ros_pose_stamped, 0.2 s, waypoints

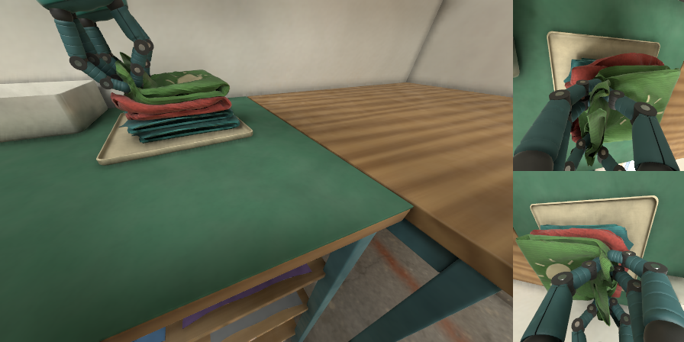R 510 204 111, 25 -14 -96, -41 88 -24, 0, tips 0 0 144, 12 20 143, -12 12 150. L 606 253 111, 18 -17 -97, 43 -88 23, 0, tips 0 11 144, 12 -3 146, -12 -4 145. Base. Head 0 36. Camera 187 0 152, 81 0 -58, 0 -100 0
right_pose: {position: {x: 0.5099, y: 0.2041, z: 0.1108}, orientation: {x: -0.224, y: 0.964, z: -0.098, w: 0.104}}
right_gripper: {position: 0.0000}
right_thumb: {thumb_x: 0.0000, thumb_y: 0.0005, thumb_z: 0.1441}
right_index: {index_x: 0.0115, index_y: 0.0197, index_z: 0.1435}
right_middle: {middle_x: -0.0115, middle_y: 0.0122, middle_z: 0.1499}
left_pose: {position: {x: 0.6063, y: 0.2530, z: 0.1105}, orientation: {x: 0.966, y: 0.227, z: 0.067, w: 0.103}}
left_gripper: {position: 0.0000}
left_thumb: {thumb_x: 0.0000, thumb_y: 0.0112, thumb_z: 0.1442}
left_index: {index_x: 0.0115, index_y: -0.0033, index_z: 0.1461}
left_middle: {middle_x: -0.0115, middle_y: -0.0038, middle_z: 0.1454}
base: {forward: 0.0000, left: 0.0000, turn_left: 0.000}
head: {pan: 0.002, tilt: 0.621}

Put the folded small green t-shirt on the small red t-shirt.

right_pose: {position: {x: 0.5089, y: 0.2051, z: 0.1038}, orientation: {x: -0.225, y: 0.964, z: -0.095, w: 0.102}}
right_thumb: {thumb_x: 0.0000, thumb_y: 0.0232, thumb_z: 0.1281}
right_index: {index_x: 0.0115, index_y: 0.0140, index_z: 0.1419}
right_middle: {middle_x: -0.0115, middle_y: -0.0202, middle_z: 0.1336}
left_pose: {position: {x: 0.6053, y: 0.2540, z: 0.1035}, orientation: {x: 0.966, y: 0.228, z: 0.064, w: 0.102}}
left_thumb: {thumb_x: 0.0000, thumb_y: -0.0126, thumb_z: 0.1307}
left_index: {index_x: 0.0115, index_y: 0.0159, index_z: 0.1355}
left_middle: {middle_x: -0.0115, middle_y: 0.0143, middle_z: 0.1357}
base: {forward: -0.0001, left: -0.0001, turn_left: 0.000}
head: {pan: 0.003, tilt: 0.620}
